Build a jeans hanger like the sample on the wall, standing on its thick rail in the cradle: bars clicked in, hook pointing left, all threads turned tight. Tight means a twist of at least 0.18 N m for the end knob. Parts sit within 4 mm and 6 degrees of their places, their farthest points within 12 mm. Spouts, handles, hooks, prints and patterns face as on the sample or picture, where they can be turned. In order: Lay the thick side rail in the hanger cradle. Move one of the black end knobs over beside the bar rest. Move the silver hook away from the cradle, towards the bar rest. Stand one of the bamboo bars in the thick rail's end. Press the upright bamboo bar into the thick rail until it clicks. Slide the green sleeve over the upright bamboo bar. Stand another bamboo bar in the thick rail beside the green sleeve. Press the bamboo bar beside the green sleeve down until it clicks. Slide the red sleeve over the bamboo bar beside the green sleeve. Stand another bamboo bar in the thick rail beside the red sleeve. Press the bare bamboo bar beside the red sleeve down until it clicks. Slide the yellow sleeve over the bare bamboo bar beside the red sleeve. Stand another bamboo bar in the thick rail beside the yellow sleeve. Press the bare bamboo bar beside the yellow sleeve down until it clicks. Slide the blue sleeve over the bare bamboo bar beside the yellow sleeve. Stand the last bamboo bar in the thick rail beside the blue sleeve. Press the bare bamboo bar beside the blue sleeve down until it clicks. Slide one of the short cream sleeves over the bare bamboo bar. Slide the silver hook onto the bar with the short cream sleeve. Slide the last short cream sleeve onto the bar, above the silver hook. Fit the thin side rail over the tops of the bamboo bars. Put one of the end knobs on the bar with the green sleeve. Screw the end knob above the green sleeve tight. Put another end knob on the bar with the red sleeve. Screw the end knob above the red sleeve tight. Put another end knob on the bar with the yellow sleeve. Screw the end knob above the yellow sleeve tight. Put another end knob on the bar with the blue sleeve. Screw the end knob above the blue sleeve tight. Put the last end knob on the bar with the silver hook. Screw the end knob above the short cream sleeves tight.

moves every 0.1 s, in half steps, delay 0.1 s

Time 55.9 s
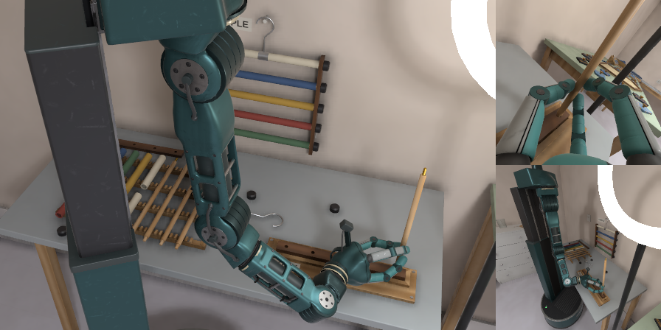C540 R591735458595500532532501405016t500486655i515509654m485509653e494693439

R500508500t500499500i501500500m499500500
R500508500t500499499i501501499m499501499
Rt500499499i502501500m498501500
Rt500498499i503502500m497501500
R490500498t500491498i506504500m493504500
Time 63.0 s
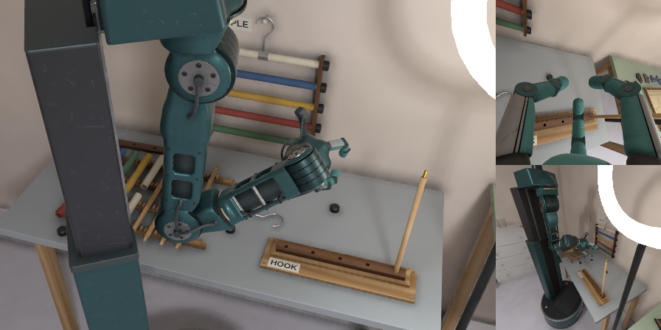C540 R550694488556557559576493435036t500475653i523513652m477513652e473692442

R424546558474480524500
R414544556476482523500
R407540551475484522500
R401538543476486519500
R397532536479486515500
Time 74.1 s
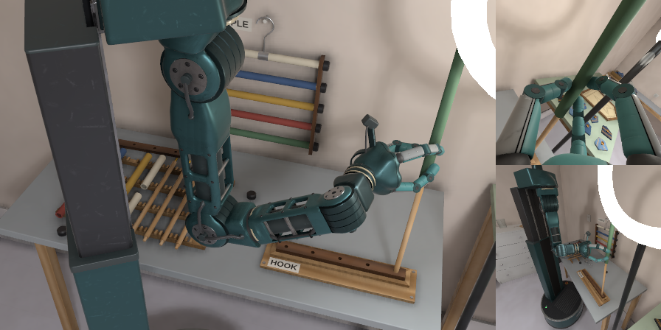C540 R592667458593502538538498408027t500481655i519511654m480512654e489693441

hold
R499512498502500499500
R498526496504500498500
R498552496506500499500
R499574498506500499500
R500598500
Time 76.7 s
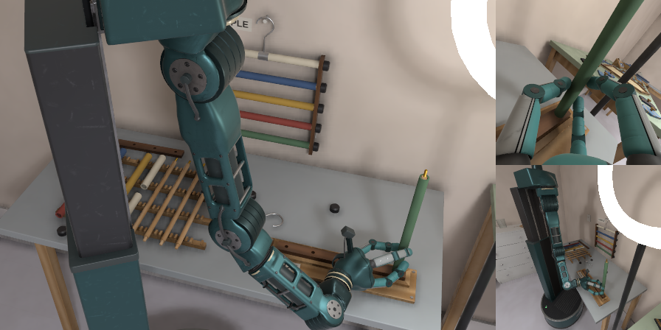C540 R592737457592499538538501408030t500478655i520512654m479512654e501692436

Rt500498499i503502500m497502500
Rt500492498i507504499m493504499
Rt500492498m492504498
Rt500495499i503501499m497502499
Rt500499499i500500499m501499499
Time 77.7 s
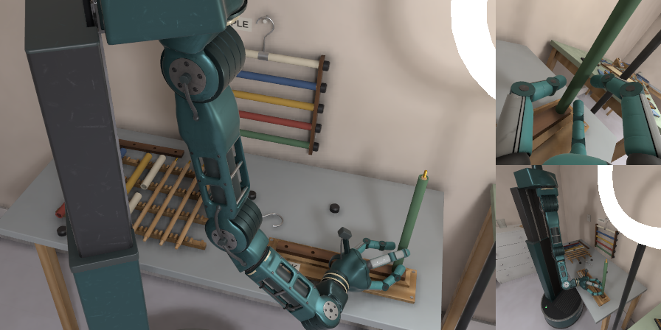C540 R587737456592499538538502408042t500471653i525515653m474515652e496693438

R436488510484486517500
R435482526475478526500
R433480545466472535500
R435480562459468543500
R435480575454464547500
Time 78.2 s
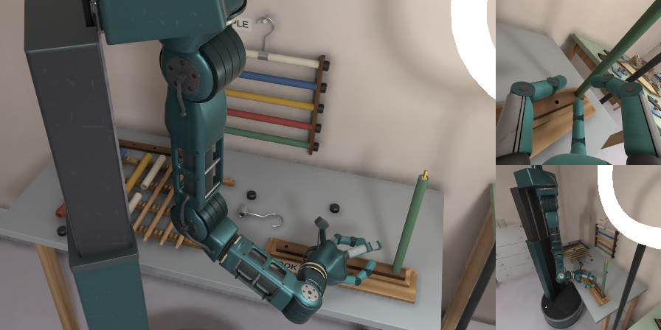C540 R570735462582527550554493416041t500471653i525514653m475514652e477693447

R433482581454462550500
R428484579454464547500
R422488577454468543500
R415490572457474539500
R410492565461478533500
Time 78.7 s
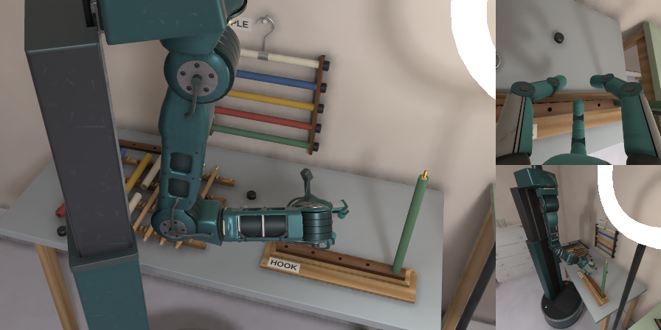C540 R552732480548572550578490438041t500471653i525514653m475514652e472692442

R403494557467480528500
R397498549470482524500
R395500539473484522500
R391500532474486520500
R388502523478486518500
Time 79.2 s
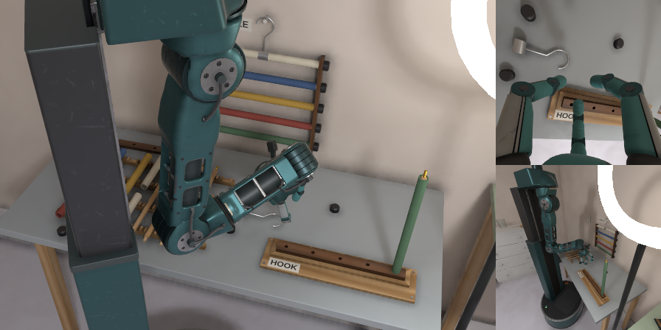C540 R526732493522593528589493454041t500471653i525514653m475514652e474692434

R386504514480488514500
R386508508482488513500
R386510504485488514500
R386514501485490514500
R386520497487490513500
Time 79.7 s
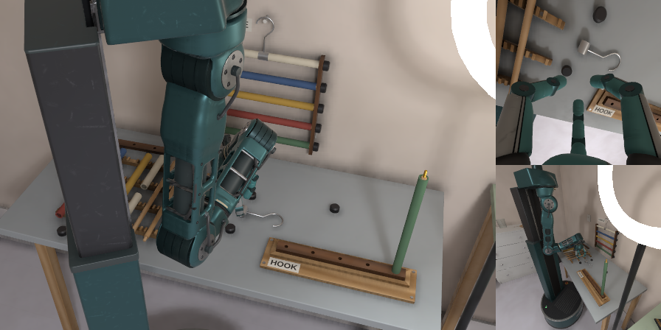C540 R494733495508599511594496466041t500471653i525514653m475514652e480691424

R397524496487492511500
R412530495489492510500
R434528497493494508500
R454522498495496507500
R477512498
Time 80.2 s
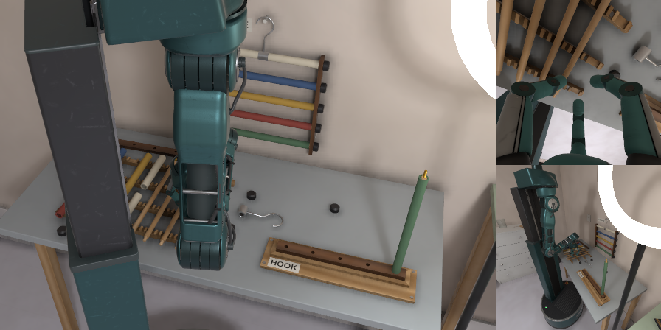C540 R472740493502600501596498473041t500471653i525514653m475514652e487691423

R491506500
hold
hold
Rt500501500i498499500
R500506500t500505500i495497500m504497500
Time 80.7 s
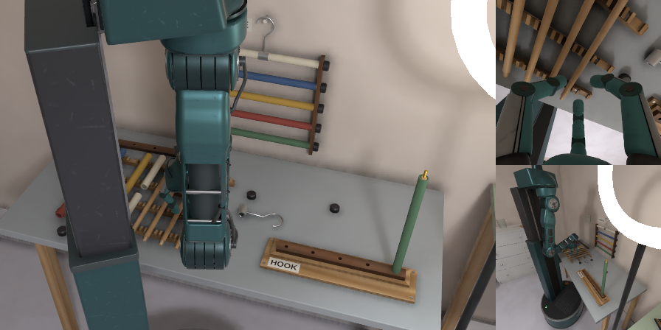C540 R470741493500600500596500473041t500471653i525514653m475514652e487691423

R500516500t500505500
R501530502t500503499i496497498m504498499
R499538503t500509496i488493494m511494495
R499542503t500501500i501500500m501500500
R499540503i503502502
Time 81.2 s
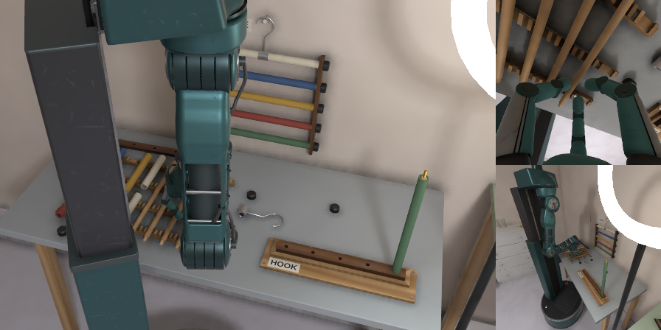C540 R470747493500600500596500473021t500480650i515509650m484510650e487691423

R501532502t500496502
R500520500
R500510500
hold
hold
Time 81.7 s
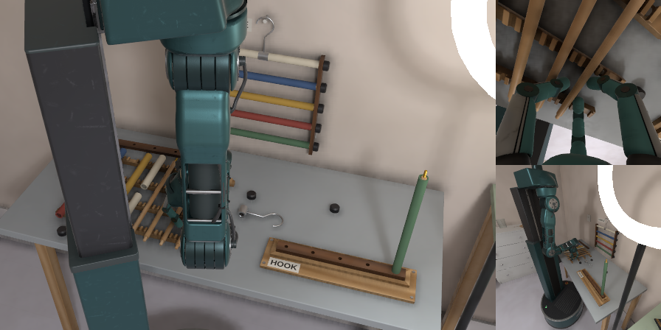C540 R470753494500600500596500473030t500476652i520512653m480512652e487691423

hold
Rt500508501i494496500m506496500
hold
Rt500510500
Rt500512497
Rt500513497i496498499m503498500
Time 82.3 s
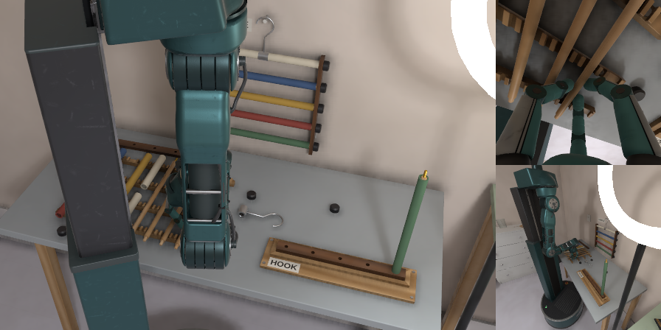C540 R470753494500600500596500473018t500485654i516509653m484509653e487691423

Rt500515495i494497498m505497499
Rt500516494i493496497m506496499
Ri491495496m508495498
Ri490494495m509495496
R502502499i489494494m509495495
hold
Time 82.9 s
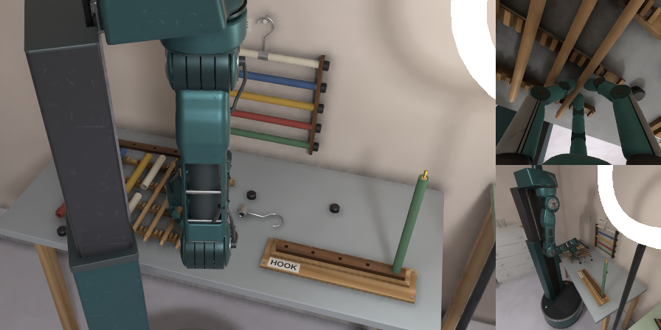C540 R470753494500600500596500473016t500486655i515509653m485509654e487691423

hold
R500490500
R500476500
R502456499
R507440501502502499500
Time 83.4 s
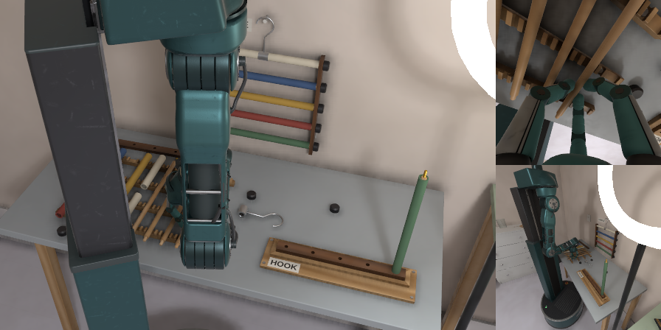C540 R470751494500600500596500473016t500486655i514508653m485508653e487691423

R534434505505504497500
R566438507509506496500
R591450508514506493500
R605460508517508489500
R613470506516508487500
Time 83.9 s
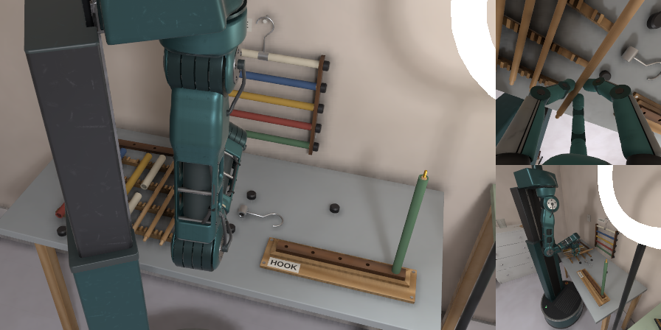C540 R482736495503600507595499470015t500486655i514508653m485508653e482691423

R614476505518510487500
R616480504520510486500
R615482498521510485500
R618486490525512483500
R617488484527512482500
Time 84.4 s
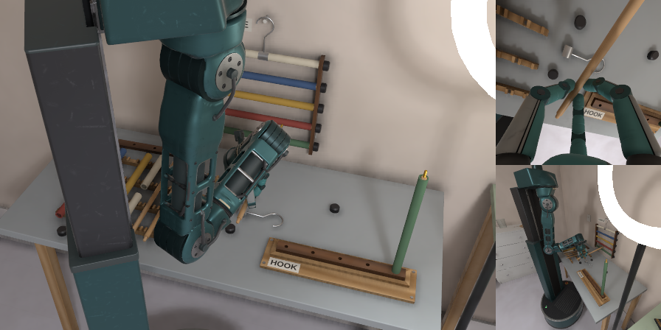C540 R514729496515596525592496460015t500486655i514508653m485508653e475692432

R612490477528514479500
R606492471529514478500
R597494465530516476500
R588496462530516476500
R577498461529516474500
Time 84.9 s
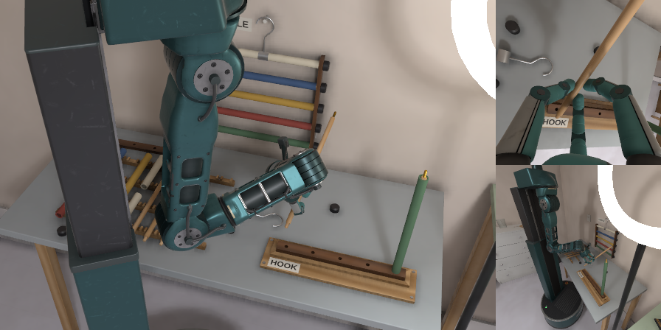C540 R541726490535582545585492448015t500486655i514508653m485508653e474692439

R570498461529516474500
R558500460528518475500
R552500461528518475500
R546502461526518476500
R542504463525518474500
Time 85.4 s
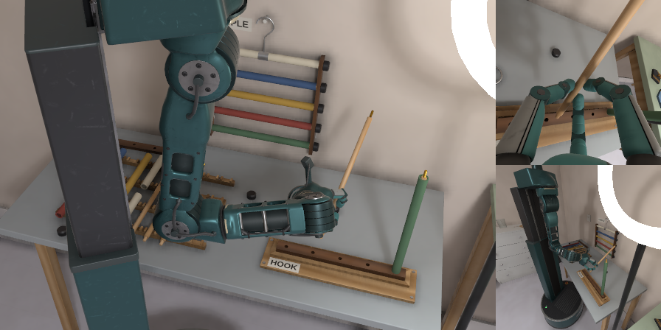C540 R557725481556561557576491435015t500486655i514508653m485508653e472692443

R538506463525518474500
R534506465525520474500
R533506463525520474500
R529508465525520474500
R529512465525520474500
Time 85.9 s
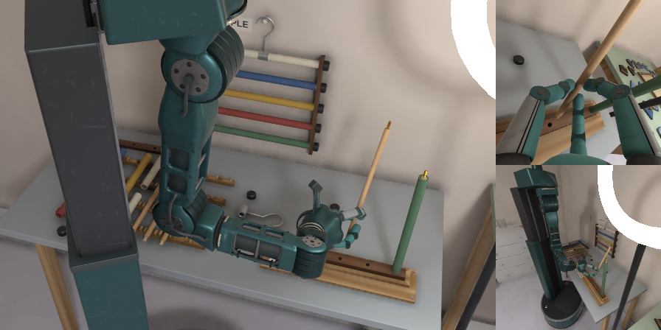C540 R568726471577529556560493421015t500486655i514508653m485508653e474692447

R528518466524520477500
R523522470522518478500
R519524475518516482500
R513522482513512487500
R507516487507508492500
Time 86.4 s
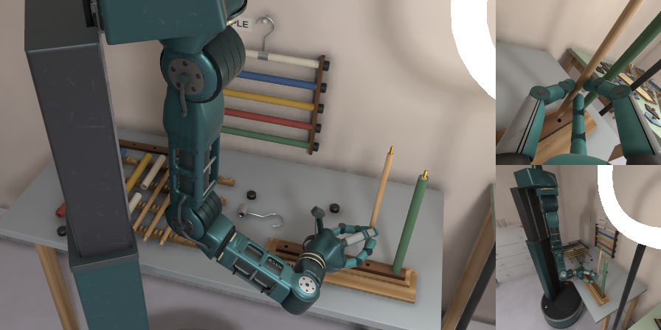C540 R574730464588505547547499412015t500486655i514508653m485508653e480693445

R504508494
hold
hold
hold
R501502502
R501504502501500502500
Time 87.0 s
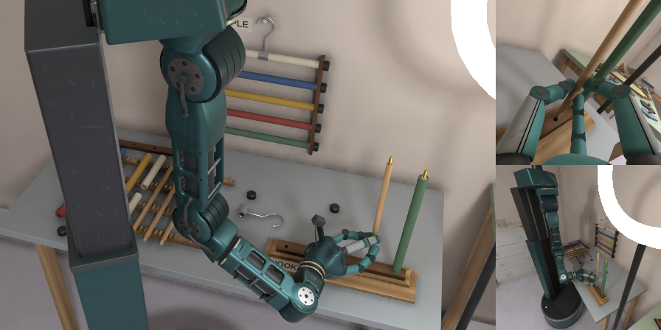C540 R575732462590500544544500410015t500486655i514508653m485508653e483693444

R501504502500500504500
R502504499
R500508500
R500510500
R500512500
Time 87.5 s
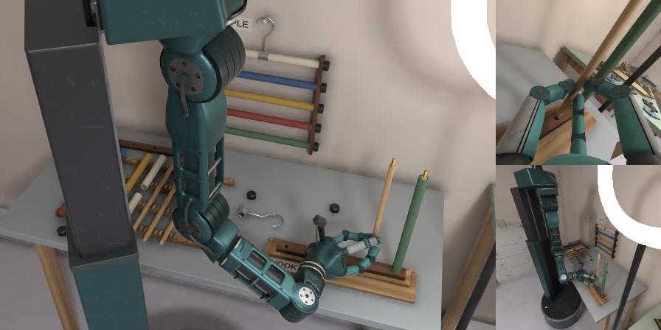C540 R576733462590502544544501410015t500486655i514508653m485508653e483693444

R500510500
R500506500
hold
hold
R500504500t500512495i499500500m501500499
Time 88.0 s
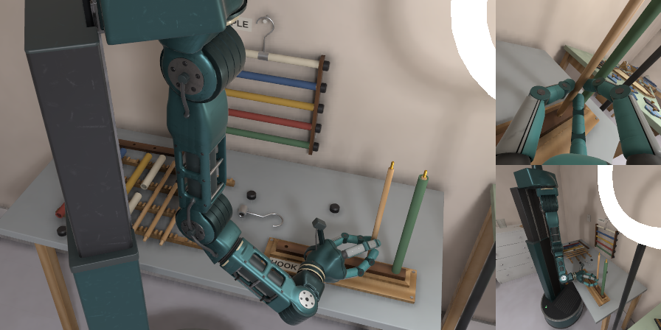C540 R576735462590502544544501410015t500486655i514508653m485508653e485693443

R500506500t500504499m501500500
R500508500t500499500i500500499m501500500
R500508500t500499500i500500499m499500500
Rt500499499i501501499
Rt500499499i502501500m497502500
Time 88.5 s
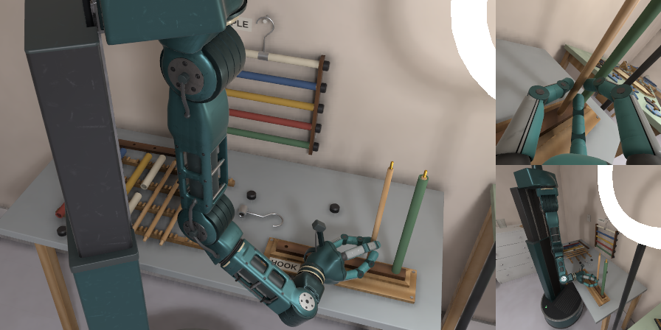C540 R576737462590502544544501410019t500483656i516509652m484509653e486693442

R491500496t500495498i505503500m495503499
R479500490t500488497i509505500m490506499
R464498482t500490498i509505500
R453490477t500496499i505503500m496502500
R454462476500498500500i500500501m501500500
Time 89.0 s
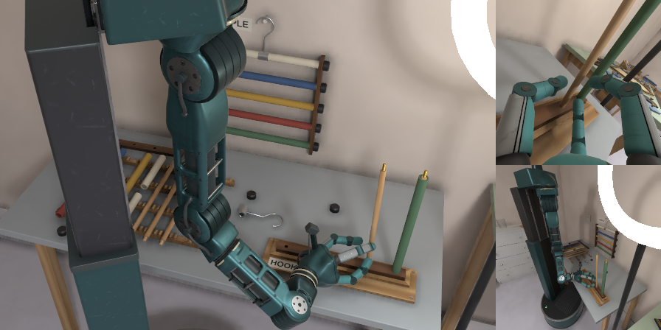C540 R569736459590502544544501410041t500472653i525514652m475514652e482693445

R462430483i498499500
R478404491501498497500
R487394497501496497500t500501500
R496388500501496497500
R501388502501496497500
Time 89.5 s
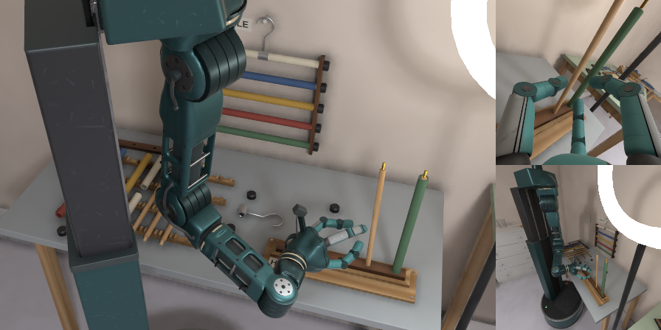C540 R563713456588502547547500412037t500474653i523513652m477513652e472691454

R504388504
R508386507503496496500
R510388511503496496500
R513392512501496497500
R512404510
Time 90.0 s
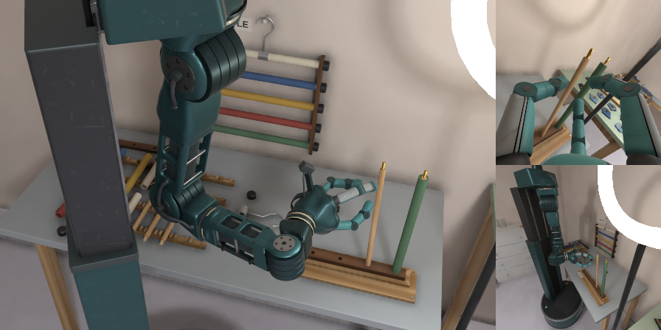C540 R565685458587501549549500413037t500474653i523513652m477513652e471691454

R512418510501498497500
R508442507
R505464506501498497500
R504484503
hold
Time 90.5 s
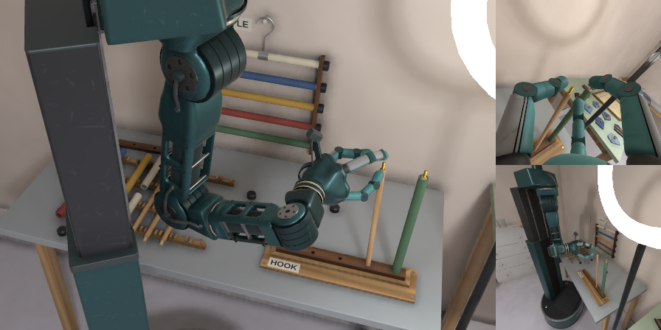C540 R567671460586500550550500414037t500474653i523513652m477513652e473692451

R500500500
hold
R502500499
R508500494
R518500487
R534500483
R545502487
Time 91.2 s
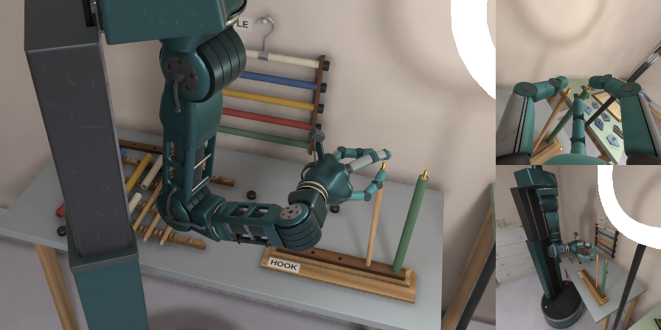C540 R568671459586500550550500414037t500474653i523513652m477513652e476692449

R541510497
R528516506
R513520507
R506518504
R508514498
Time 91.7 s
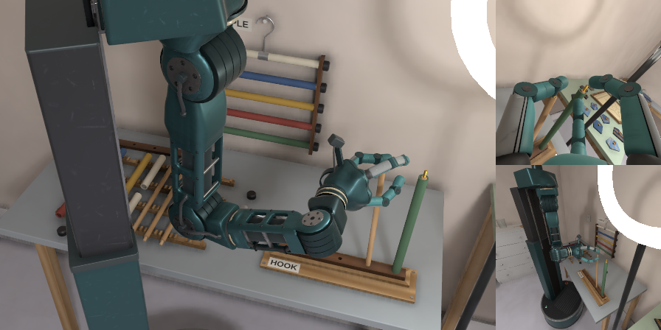C540 R577674458586500550550500414037t500474653i523513652m477513652e481693445

R516512496
R522514495499500503500
R524516495t500500499
R517526498
R510532502
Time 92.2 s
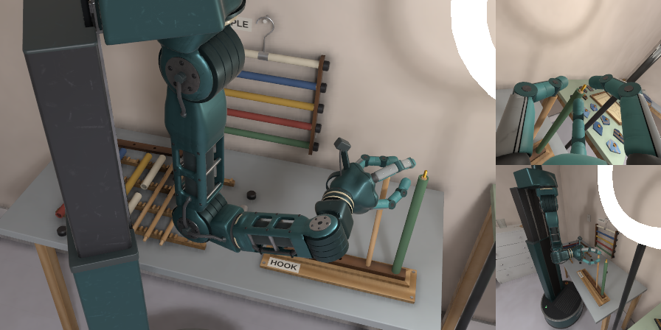C540 R580675457586498550550501414037t500474653i523513652m477513652e484693444

R506532504
hold
hold
R503522501
R500508500t500501500
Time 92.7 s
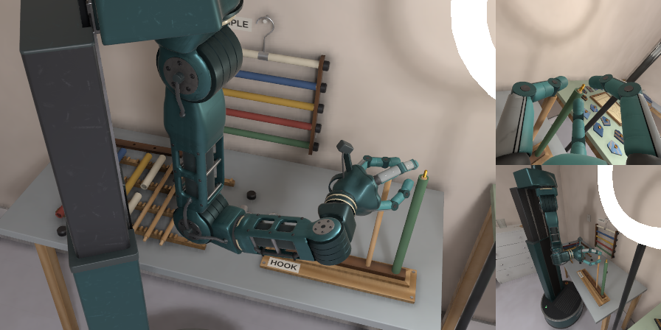C540 R581675457586497550550502414037t500473652i523513652m477513652e484693443

R498490501
R496470500
R479458499
R462458499
R458474501
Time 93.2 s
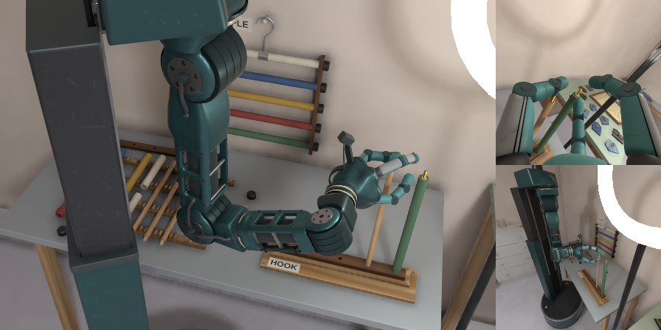C540 R579669457586500550550501414037t500474652i523513652m477513652e484693444

R470486502
R485496501
hold
hold
R490500498t500499500
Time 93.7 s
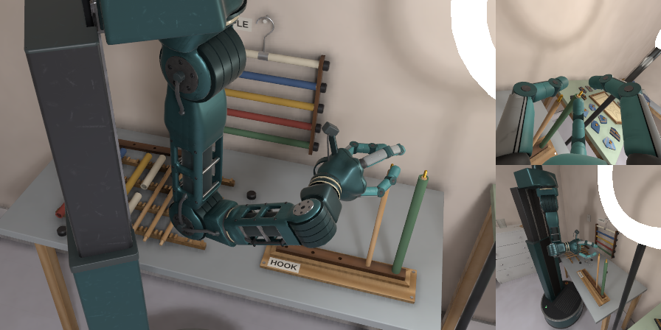C540 R573666457586500550550500414037t500474652i523513652m477513652e481693445

R476502501499498503500t500503499i496497498m504497498
R458512514493494508500t500500501i499500500m501500500
R448524530487490515500t500503499i496498499m504498499
R449536550481484521500t500499501i501501501m499501501
R455544567479480524500
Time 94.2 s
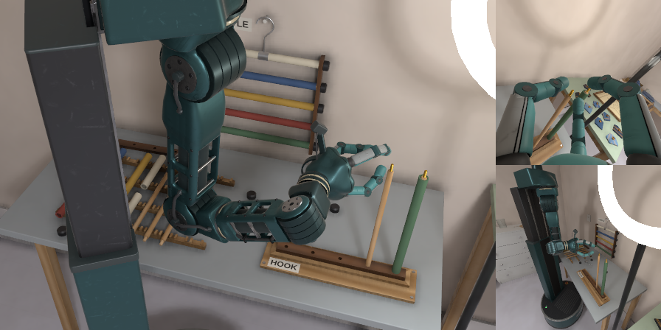C540 R566669460584507553553499415033t500475652i521512652m479512652e477693449

R463550574477478525500
R467552572477478525500
R468552570477478525500
R467552568477478525500
R463550565477478525500
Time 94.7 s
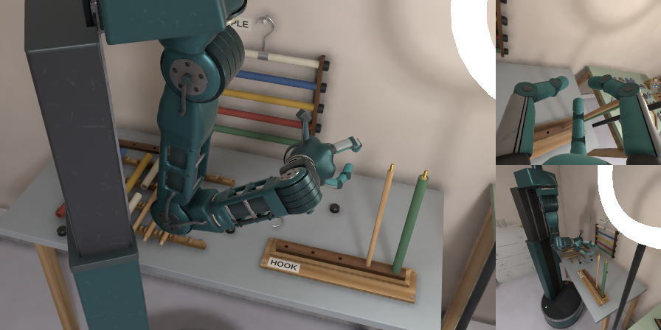C540 R554684480567538563570496428035t500474653i522513652m478513652e472692445

R458550564477478525500
R451548563476478523500
R444548562474480524500
R432548561473480522500
R422546559473482522500
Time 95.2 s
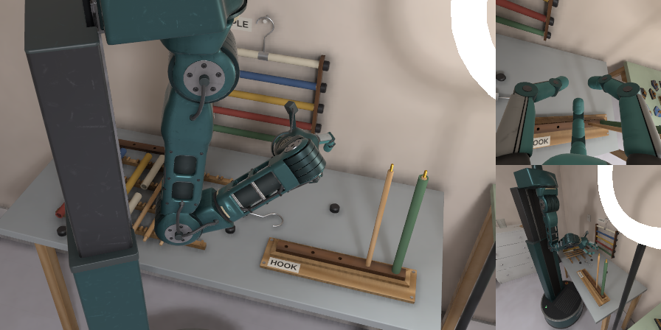C540 R541697496545565562582498443035t500474653i522513652m478513652e473692439

R412544556474482520500
R406540549475484517500
R400540541477486516500
R397538536478488513500
R395538532479490513500
